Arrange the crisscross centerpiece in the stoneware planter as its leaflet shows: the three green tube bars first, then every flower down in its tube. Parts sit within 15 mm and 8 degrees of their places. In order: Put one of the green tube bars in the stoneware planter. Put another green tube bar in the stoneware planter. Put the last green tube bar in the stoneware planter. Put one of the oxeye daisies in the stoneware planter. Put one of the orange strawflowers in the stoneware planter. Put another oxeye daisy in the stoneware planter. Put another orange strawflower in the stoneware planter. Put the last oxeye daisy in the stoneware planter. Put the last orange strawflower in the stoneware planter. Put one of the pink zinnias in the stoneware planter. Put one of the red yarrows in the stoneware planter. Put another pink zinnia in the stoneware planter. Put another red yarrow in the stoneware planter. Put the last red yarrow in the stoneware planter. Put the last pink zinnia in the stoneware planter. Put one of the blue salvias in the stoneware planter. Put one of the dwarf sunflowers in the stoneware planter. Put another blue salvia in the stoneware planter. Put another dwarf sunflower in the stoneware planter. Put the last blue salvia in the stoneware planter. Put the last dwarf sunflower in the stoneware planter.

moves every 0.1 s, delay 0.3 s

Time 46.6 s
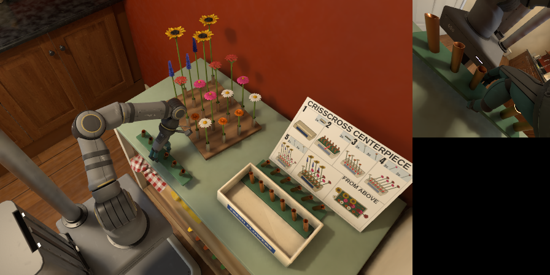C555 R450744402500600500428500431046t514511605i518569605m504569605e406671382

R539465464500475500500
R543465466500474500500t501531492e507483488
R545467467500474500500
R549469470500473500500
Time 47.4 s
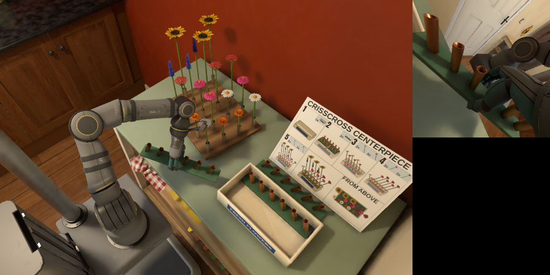C555 R471726384500600501466501406046t513511605i518569605m504570605e410660375

R559482476500474499500
R558486474500473499500
R558488472500473499500
R557490471500473499500
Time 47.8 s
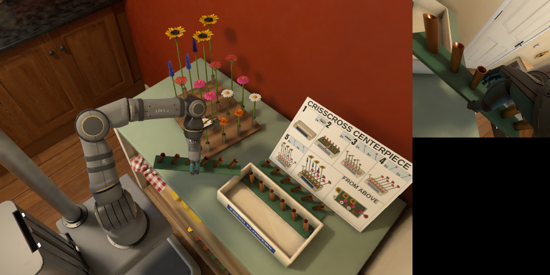C555 R486719378499600501491501400046t513511605i518569605m504570605e416656373

R557491470500474499500
R556492469500474498500
R555493468500474498500
R555494467500473498500
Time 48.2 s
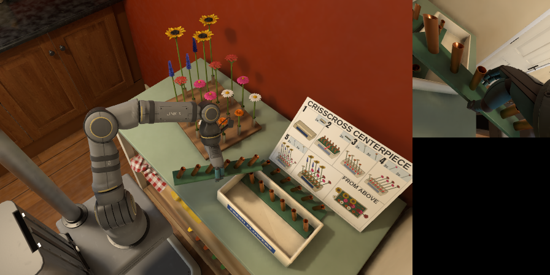C555 R506715368499600501523502403046t513511605i518569605m504570605e424653371

R555495466500473499500
R554496466501473499500
R553496466501473499500
R550497467501473498500
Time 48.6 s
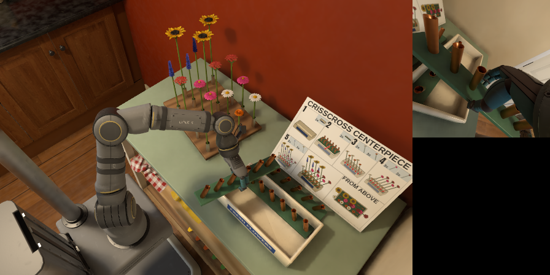C555 R523713359499600501549501413046t513511605i518569605m504570605e433651367

R547498469500473498500
R541500472500474498500
R536501476500474498500
R530502479501474499500
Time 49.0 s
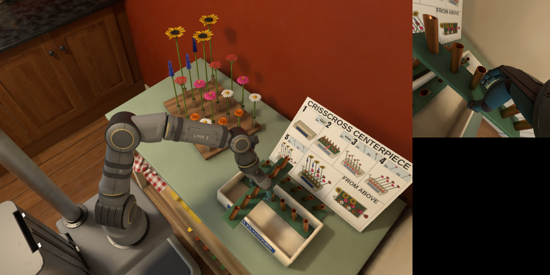C555 R540713348498600501572502431046t513511605i518569605m504570605e443649361

R525503482501474499500
R520505485501474499500
R516506488501473498500
R511507490501473498500
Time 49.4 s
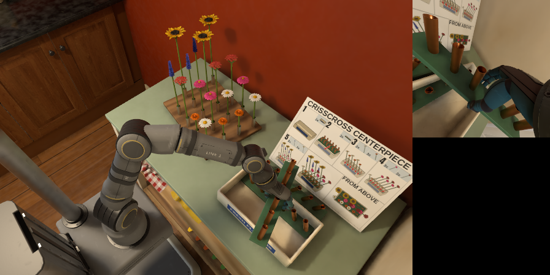C555 R552714340498600501589502454046t513511605i518569605m504570605e451648353

R508508492501473499500
R504509495501474499500
R501510497501474499500
R496511500501474499500
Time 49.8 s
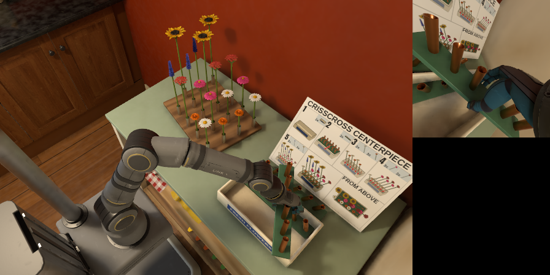C555 R557716336498600501598502481046t513511605i518569605m504570605e456648345

R493511501500474500500
R490512503500474500500
R488513504500474500500
R484515506501474500500
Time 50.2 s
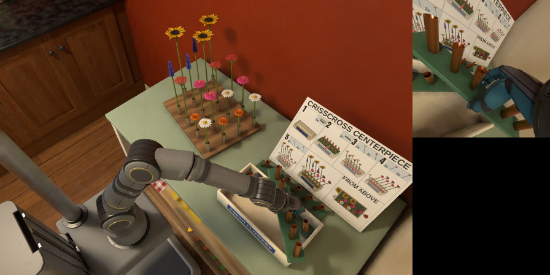C555 R558720335499600501600501510046t513511605i518569605m504570605e459648337

R483515507501475500500
R487510506501481500500
hold
R497501501500496500500
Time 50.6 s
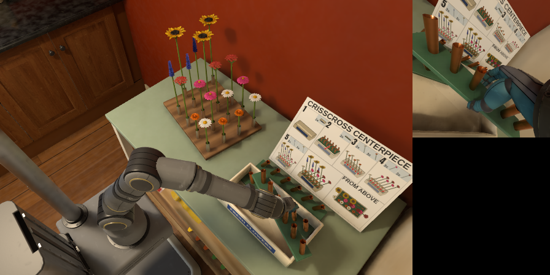C555 R554724336498600501593501537046t513511605i518569605m504570605e460648332

R499499501
hold
hold
hold
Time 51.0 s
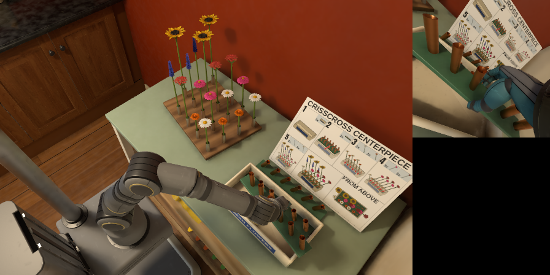C555 R551727337498600501586501552046t513511605i518569605m504570605e460648330

hold
hold
R499498501
Rt503531492
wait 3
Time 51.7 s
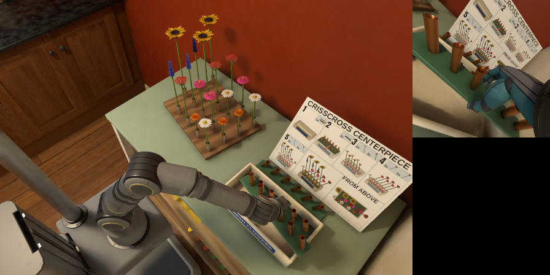C555 R551727337498600501585501552046t513511605i518569605m504570605e460648330

R493504503500492500500
R486509506500486500500
R482512508500482500500
R484510508500484500500
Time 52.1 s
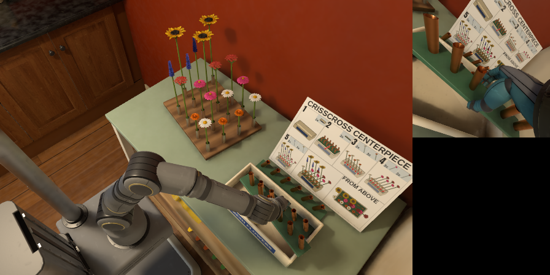C555 R550727337498600501585501552046t513511605i518569605m504570605e460648330

R490506505
hold
R498500501500498500500
hold
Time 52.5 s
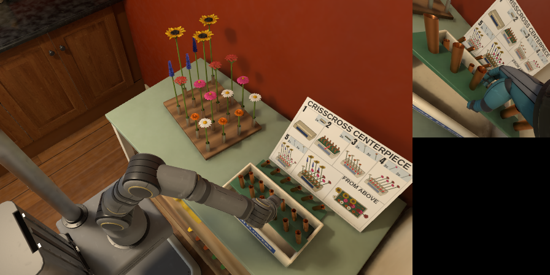C555 R546731340498600501575501566046t513511605i518569605m504570605e460648328

hold
hold
R500504500
R500511500500501500500
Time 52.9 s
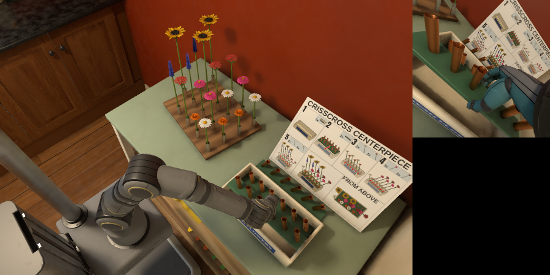C555 R545732340498600501573501568046t513511605i518569605m504570605e460648328

R500520501
R500526501
R500531501
R499532500
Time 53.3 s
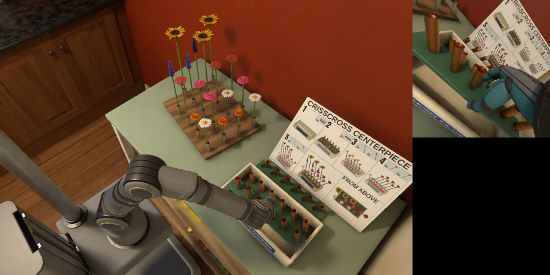C555 R545734340498600501573501568046t513511605i518569605m504570605e460648328

R500528500
R500522500
R500517500
R500513500
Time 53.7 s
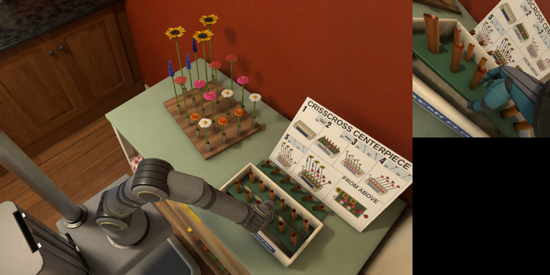C555 R545744340498600501574501568046t513511605i518569605m504570605e464651327

R500508500
hold
hold
hold
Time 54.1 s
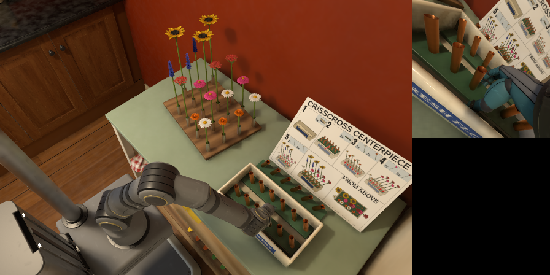C555 R545750340498600501574501568046t513511605i518569605m504570605e467653326

R499500500t502524495i499484498m500491498
Rt501508500i500495500m500497500
Rt500499500i500501500m500501500
Rt500499500i500501500m500501500
Rt500499500i500502500m500502500
Rt500498500i500502500m500502500
Rt500494499i500505500m500506500
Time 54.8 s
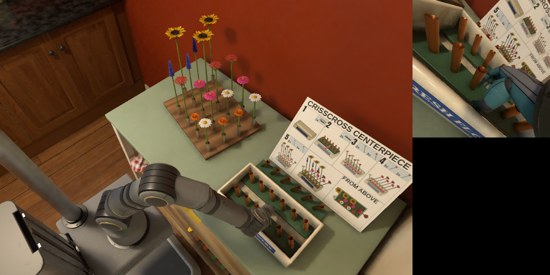C555 R545750340499600501574501568048t513509605i518570605m503570605e468653325

Rt500495500m500506500
R501500501499500500500t500498500i500501500m500506500
R501499502497500502500i500498500
R502498502494500505500
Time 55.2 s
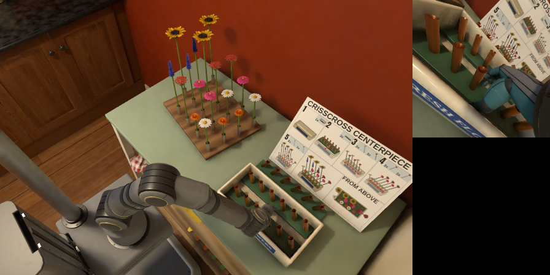C555 R544750340498600501574501568054t513506605i518573605m503573605e468653325

R502496503491500509500t500501500m500501500
R503495503488500513500
R503495504486500515500t500501500m500499500
R504495504485500515500
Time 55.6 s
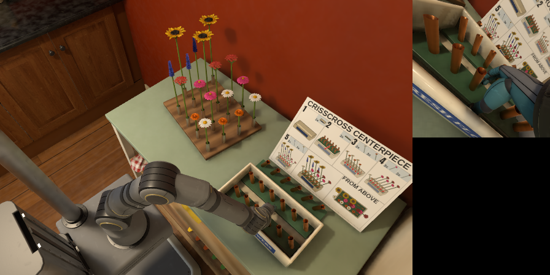C555 R545750340497600498574503568060t513504605i518574605m503578605e468653327

R503495504485500515500
R503496504486500514500t500502500i500498500m500497500
R503497504488500512500t500508500i500492500m500492500
R504498504491500509500t500511500i500490500m500488500
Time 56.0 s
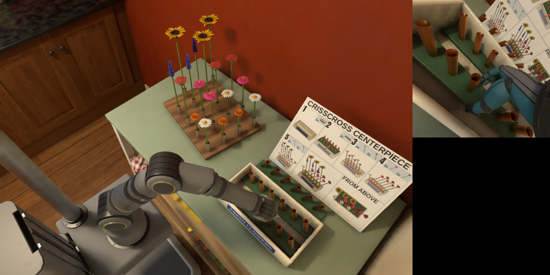C555 R545748341483597485572523566059t513505605i518573605m503578605e470655334

R504500503t500505500i500495500m500488500
R502502502t500503500i499501500m500495500
R498502498t500503500m500496500
R494501495t500506499i500494499m500499500
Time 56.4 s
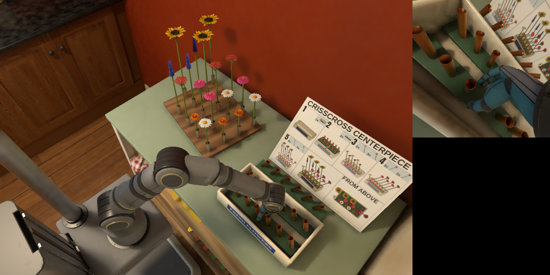C555 R546747342470591472567541562046t513511605i518568606m503570605e474660340

R490501491i500493499
R489501490t500505499i500493499m500497499
R489500490t500504500i500494500
R491498491t500503500i500495500m500497500
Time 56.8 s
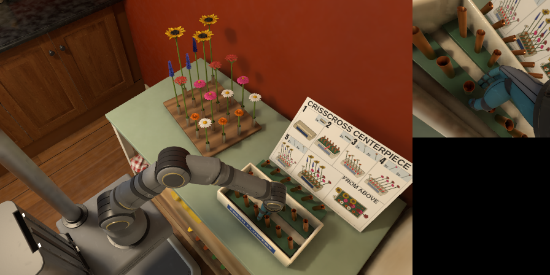C555 R545748342468590471566544561037t513516604i518566605m503565605e475661341

R495490495t500496501i500501501m500500501
R500479499i500503501
R502462502i500503500
R503450503i500501500
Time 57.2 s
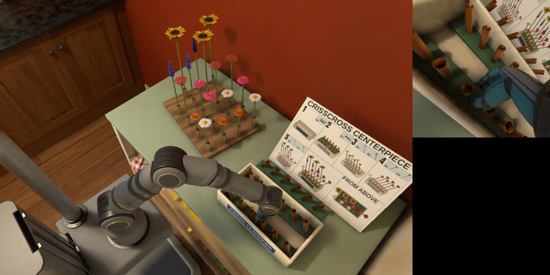C555 R542748338468590471566544561027t513521604i518560605m503562605e473658340

R502448502
R501456501i500499500
R501471501
hold
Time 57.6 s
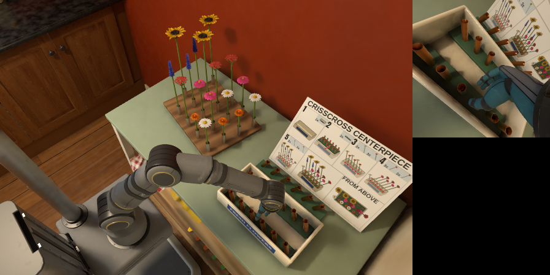C555 R542736339468590471566544561034t513516605i518563606m503562605e470655339

hold
hold
hold
R506498506501500499500t500498500i500502500m500502500
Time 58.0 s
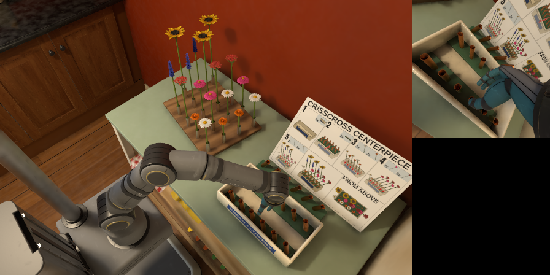C555 R542727339468590470566544561034t513516605i518563606m503562605e467653339

R512495513503500497500t500492500i500508500m500508500
R522491523506500493500t500487500i500513500m500513500
R530488532509500490500t500487500i500512500m500513500
R537488539511500487500
R540492543513501486500
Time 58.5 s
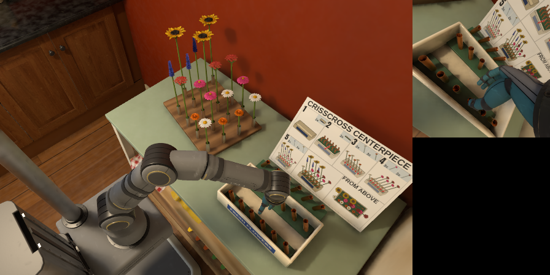C555 R543727340468590471566543561036t513515605i518564606m503564605e467654339

R542501545513502486500
R541511544513503486500
R539520542512502487500e519523509
R536525538511500488500
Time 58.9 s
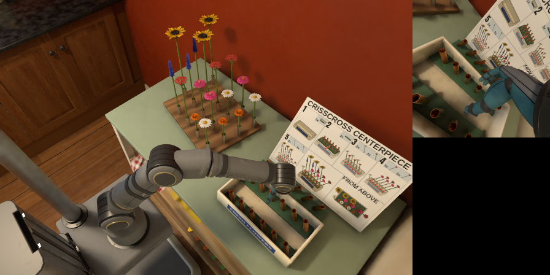C555 R554723351480596481571528565063t513501605i518577606m503578605e471657340

R529525532509498490500
R522521524506497492500
R514513514504498495500
R507506507
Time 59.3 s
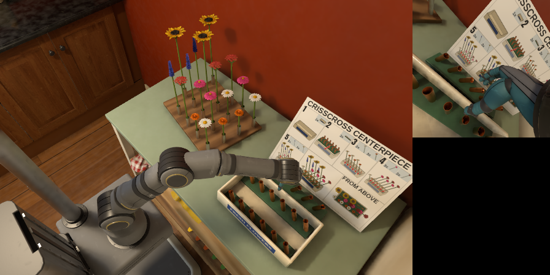C555 R566727364491599493575511565064t513501605i518577606m503578605e477663342

hold
hold
hold
R499511500
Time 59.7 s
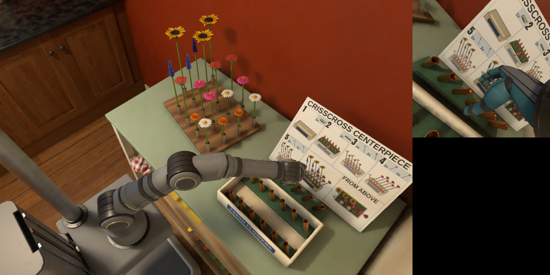C555 R573733372499600499574501568064t513501605i518577606m503578605e480669343

R499521499
R499533499
R499538499
R499536500
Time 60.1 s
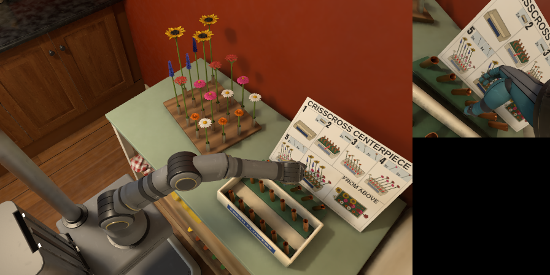C555 R573734372500600500574500568064t513501605i518577606m503578605e481669343

R500530500
R500524500
R500520499
R500513500
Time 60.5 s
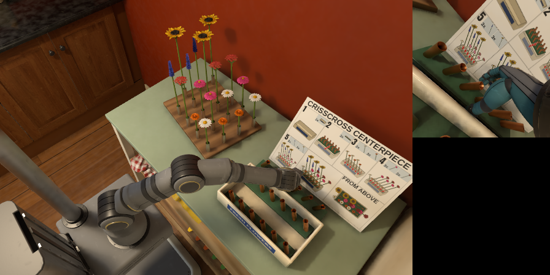C555 R573746372499600500573500568064t513501605i518577606m503578605e483672342

R500507500
hold
hold
Rt500502500i500499500m500497500
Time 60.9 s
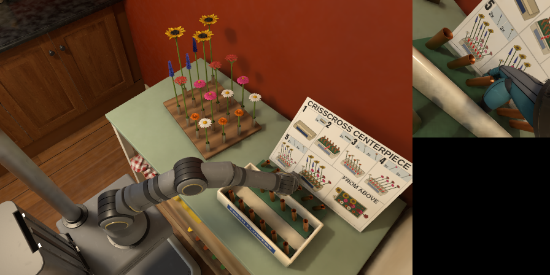C555 R573752372500600500573500568064t513501605i518577606m503578605e484675342

Rt500504500i500497500m500495500
Rm500495500
Rt500504500i500497500m500495500
Rt500504500i500497500m500500499
Rt500504500m500501500
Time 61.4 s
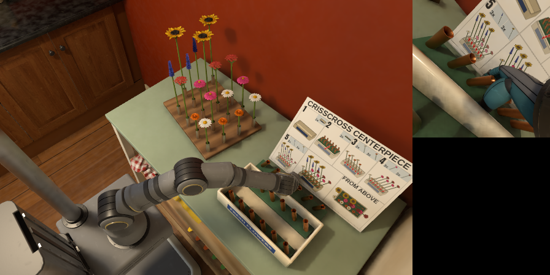C555 R573752372500600500574500568059t513503605i518575606m503574605e484675342

Rt500504500i500502500
Rt500504500
Rt500504500
Rt500504500i500502500
Rt500504500
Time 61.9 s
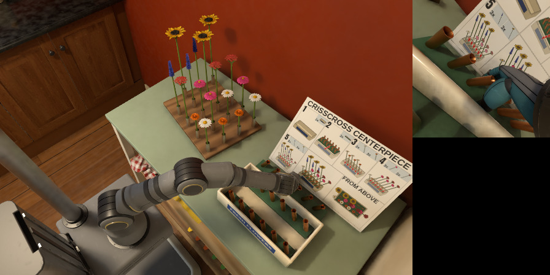C555 R573752372500600500574500568053t513510605i518575606m503575605e484675342

Rt499500500
Rt500510498i500493500m500496499
Rt501522496i499485500m500492499
R500500500t502529492i499481498m500489498
hold
R500499500t502529492i500481498m500487498
R500495500
R500491500
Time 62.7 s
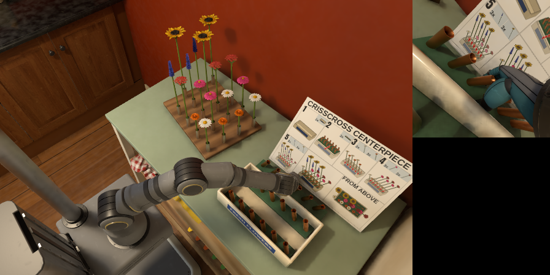C555 R573752372500600500573500568046t513514604i517573606m503573605e484675342

R500485500
R500479500
R500477500
R500477500
R500483500
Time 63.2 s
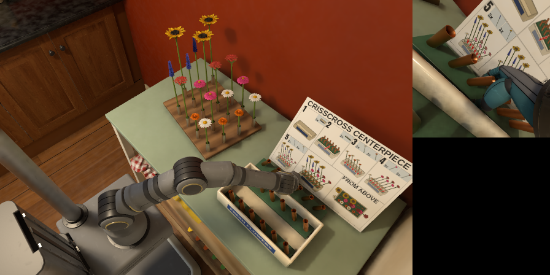C555 R573750372499600500574500568046t513514605i518572606m503573605e484674342

hold
R500495500
hold
hold
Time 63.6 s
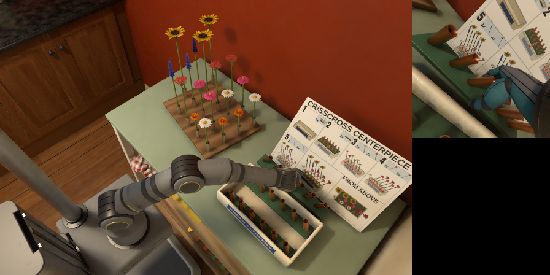C555 R573744372500600500574500568046t513514605i518572606m503573605e483672342

R498488502500501499500
R495477504499502499500
R489462504499503499500
R482454502498502499500
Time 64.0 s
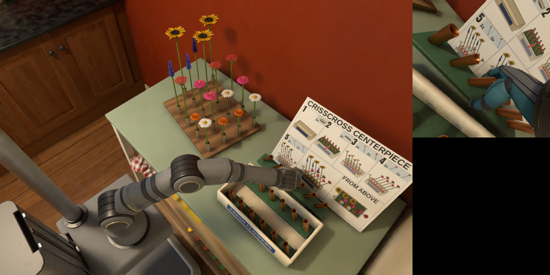C555 R573743372499600500573500568046t513514605i518572606m503573605e482672342

R475457494498500499500
R469466483498498498500
R463481468498498499500
R459493456498499499500
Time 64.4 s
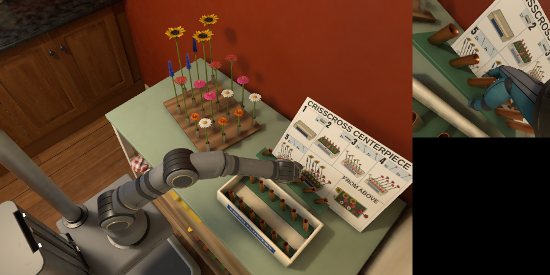C555 R570733373501600499575500566046t513514605i518572606m503573605e478666343

R457503448497500499500
R459509446
R465511452
R473510462499499500500
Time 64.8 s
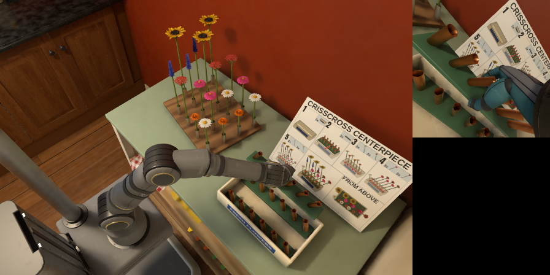C555 R559727363503600497574500567046t513514605i518572606m503573605e468654339

R483507476499499500500
hold
hold
hold
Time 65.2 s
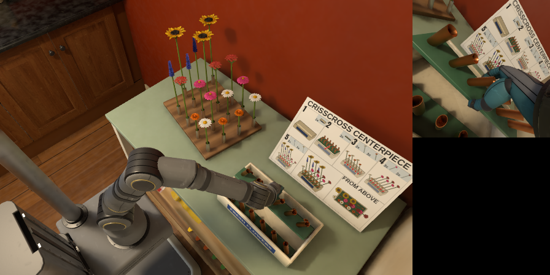C555 R548730348504600495574500567046t513514605i518572606m503573605e460648333

hold
hold
R500506500
R500514500499500499500
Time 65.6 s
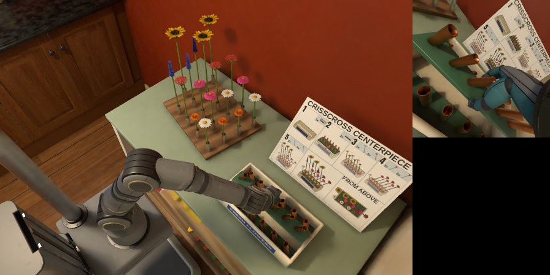C555 R547731346504600495574501568046t513514605i518572606m503573605e458647332

R499524500
R500530500
R499532500e515509499
R500529499e514509499
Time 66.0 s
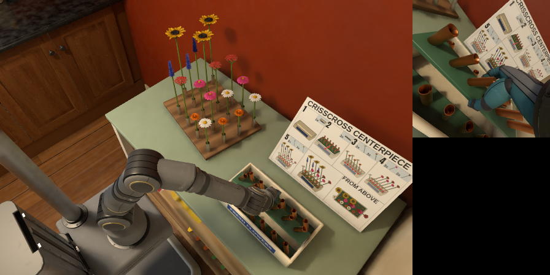C555 R547734346504600494574501568046t513514605i518572606m503573605e459648332

R500523500e512507499
R500517500e509506498
R500510500e505504499
hold
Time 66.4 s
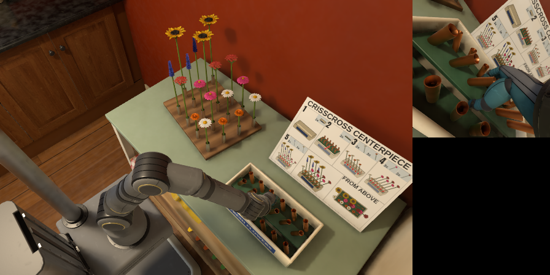C555 R547744346504600494574501568046t513514605i518572606m503573605e463650331

hold
hold
R500500500t501523495i499486499m501491499
Rt500508499i500495500m500497500
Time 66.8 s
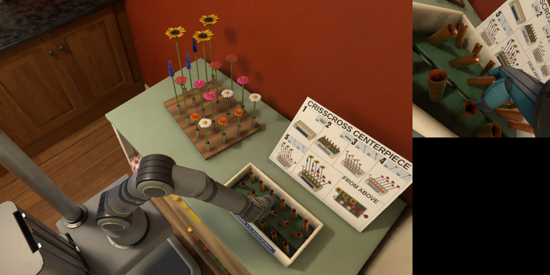C555 R547747346504600494574501568046t513514605i518572606m503573605e466652331

Rt500499500i500501500m500501500
Rt500499500
Rt500499500i500502500m500502500
Rt500496500i500504500m500503500
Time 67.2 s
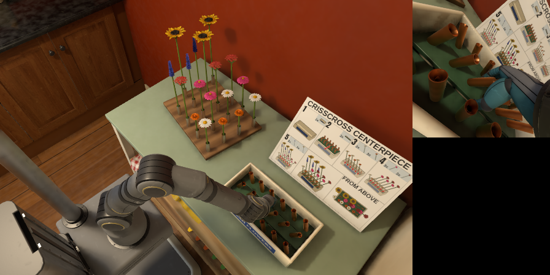C555 R546747346505600494574501568048t513513605i518573606m503573606e466652331

R500498500t500496500i500503500m500501500
R500492500t500495500m500499500
R500482500i500499500m500497500
R500469501i500498500m500497500
R500460501i500497500
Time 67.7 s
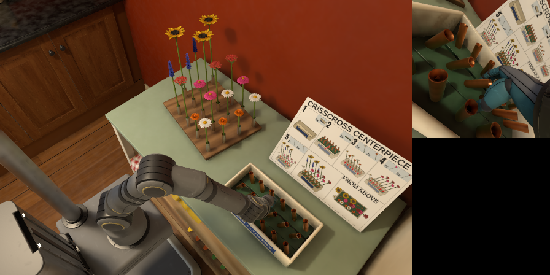C555 R546747346505600494574501568054t513510605i518576606m503576605e466652331

R500457501i500496500
R500461500
R500473500i500499500
R500485500
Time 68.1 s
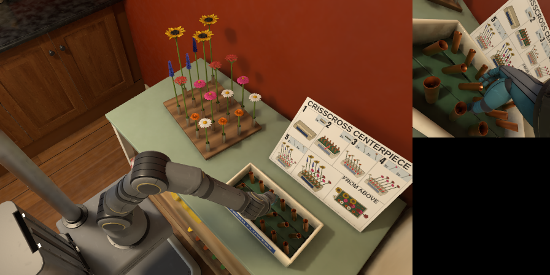C555 R546740346505600494574501568055t513506605i518575606m503573605e462649332

hold
hold
hold
hold
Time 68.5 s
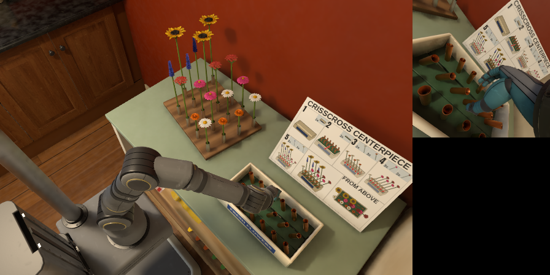C555 R546730346505600494574501568053t513506605i518572606m503572605e457647332

Ri500501500m500499500
Rt500496500i499505500m500490497
Rt500490500i497511500m501472482
Rt500486499i496514499m502468467
Rt500487498i496511498m501477466
hold
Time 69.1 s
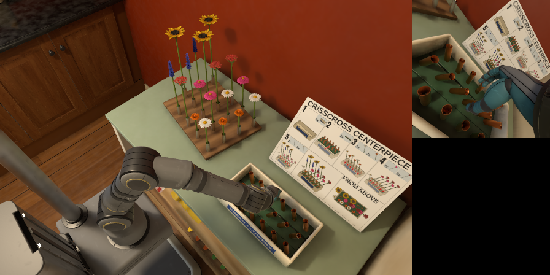C555 R546729346505600494574501568053t513506605i518574606m503569605e457647332

hold
Rm500499495
Rm500500496
R499499503501500501500t500510501i500495501
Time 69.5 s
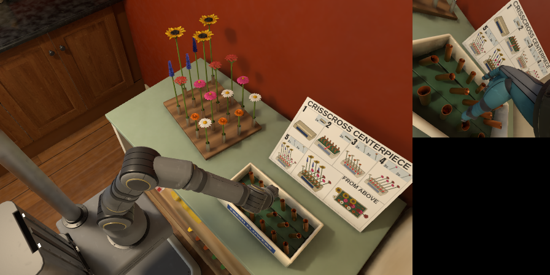C555 R546729346505600494574501568059t512491604i513588604m505537568e457647332

R497497508504499504500t500516501i500489501
R492493515507499508500t500515501i500489501
R488490523511498512500t500513500i500488500
R484488529514498515500t500513500i500487500
